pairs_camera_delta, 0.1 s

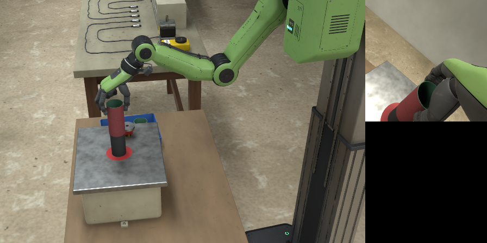R -221 -43 1534, -1 83 56, -97 14 -22, 49, tips 15 15 125, 24 79 126, 6 78 125, -10 43 56. Base. Camera 1170, 0 -84 -55

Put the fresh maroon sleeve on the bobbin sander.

position x=+1 y=+30 z=+20 rotation rx=-0.2 ry=-0.1 rz=-0.1 grip=-15 thumb thumb_x=+1 thumb_y=+16 thumb_z=-2 index index_x=+0 index_y=-7 index_z=-1 middle middle_x=+0 middle_y=-7 middle_z=-2 ring ring_x=-1 ring_y=+0 ring_z=+0 | base forward=+0 left=+0 turn_left=+0.0
